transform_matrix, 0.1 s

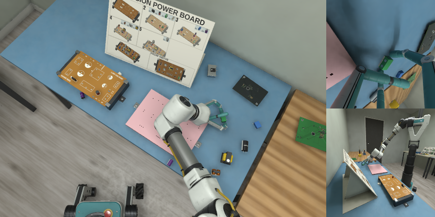R 470 -556 4, 11 -66 -74, 12 -73 67, 61, tips 0 54 154, 25 14 200, -25 15 200. Base. Camera 160 -290 983, 34 -3 -94, -1 -100 3
matrix: 0.987 0.119 0.108 0.470 0.161 -0.730 -0.665 -0.556 0.000 0.674 -0.739 0.004; gripper: 0.061; thumb: 0.000 0.054 0.154; index: 0.025 0.014 0.200; middle: -0.025 0.015 0.200
base: 0.000 0.000 0.000

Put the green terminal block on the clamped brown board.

matrix: 0.987 0.119 0.109 0.470 0.161 -0.730 -0.665 -0.556 0.000 0.673 -0.739 0.004; gripper: 0.056; index: 0.021 0.012 0.200; middle: -0.022 0.013 0.200
